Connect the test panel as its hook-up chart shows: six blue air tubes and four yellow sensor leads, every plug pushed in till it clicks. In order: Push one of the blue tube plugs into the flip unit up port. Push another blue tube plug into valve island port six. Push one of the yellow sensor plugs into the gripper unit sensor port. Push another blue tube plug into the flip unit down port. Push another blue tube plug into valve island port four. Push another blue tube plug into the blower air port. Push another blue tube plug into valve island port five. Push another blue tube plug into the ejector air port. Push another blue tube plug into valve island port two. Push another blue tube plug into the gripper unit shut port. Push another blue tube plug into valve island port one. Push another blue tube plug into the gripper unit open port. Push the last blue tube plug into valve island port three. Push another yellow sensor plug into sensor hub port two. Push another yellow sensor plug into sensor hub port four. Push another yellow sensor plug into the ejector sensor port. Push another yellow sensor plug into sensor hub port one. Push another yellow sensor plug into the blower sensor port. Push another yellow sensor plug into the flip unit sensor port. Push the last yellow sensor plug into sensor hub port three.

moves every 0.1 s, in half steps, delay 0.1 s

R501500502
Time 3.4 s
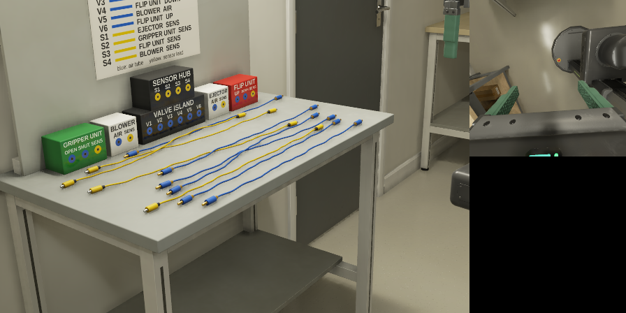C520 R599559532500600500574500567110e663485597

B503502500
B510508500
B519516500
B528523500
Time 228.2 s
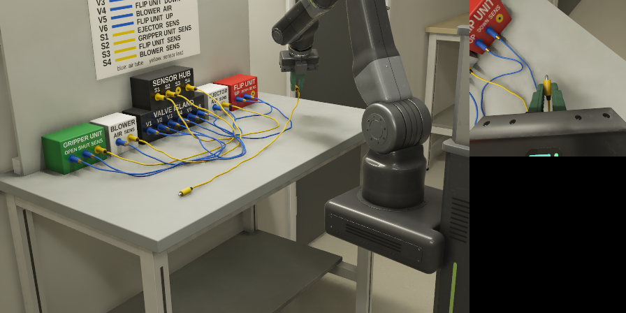C520 R543625736495591540599500512013e565515640

R476500564500460500500
R474502560500460500500
R474504560501460502500
R473510559503462501500
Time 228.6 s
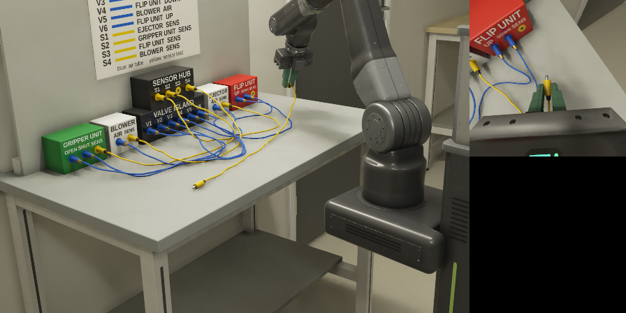C520 R537625750484592537592500540013e564521650

R472516557502462499500
R469526550500460500500
R467538544501462502500
R463546540501466502500
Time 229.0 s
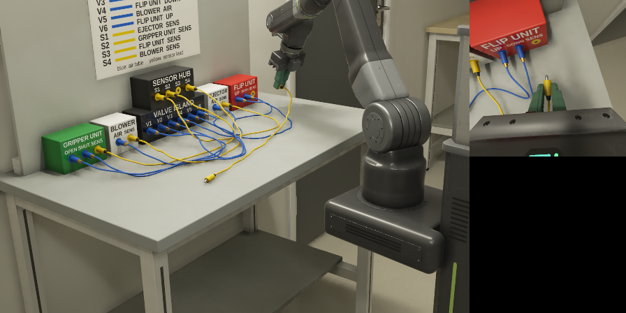C520 R531630762474591531576500564013e561529663

R454548537500470500500
R455534535500482500500
R463516528
R478502515
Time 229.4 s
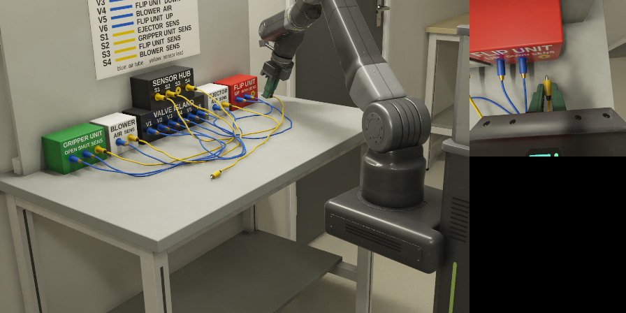C520 R521639770469592525564500577013e557540674

hold
hold
hold
hold
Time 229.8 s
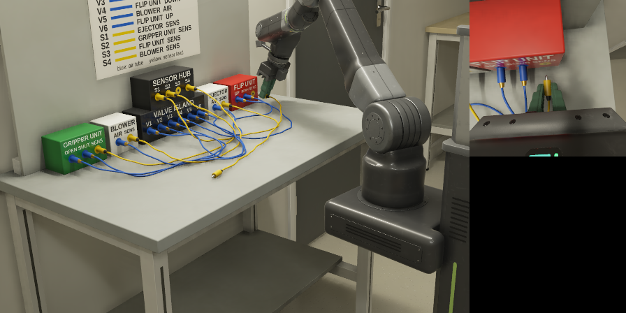C520 R520639771469591526564500577013e555542675

hold
hold
R500496496
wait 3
R492498507500498500500
R483498514
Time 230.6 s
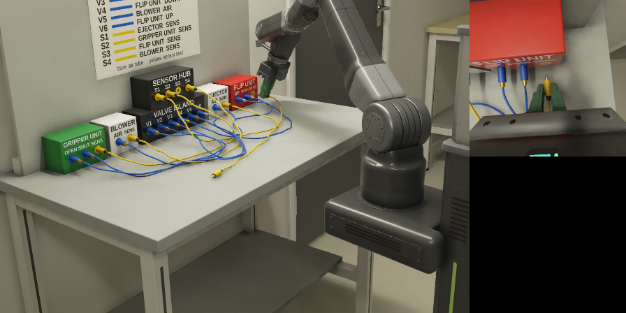C520 R520639771469591526564500577013e555542675

R478498515
R482498513
R484498512
R484496512
